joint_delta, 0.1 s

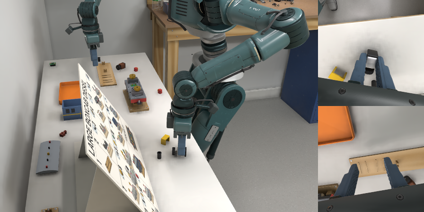R joints 97 23 -110 93 97 -72 65, 461 -70 942, -2 1 -100, 6 -100 -1, 49. L joints 73 105 -102 114 -98 62 -8, 251 509 874, 0 0 -100, 32 95 1, 19. Torso joints 436. Base. Camera 506 1295 1485, -20 -85 -49, -97 23 0

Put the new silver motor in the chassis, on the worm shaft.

R488537499446498494238504 L500500501500500501500481
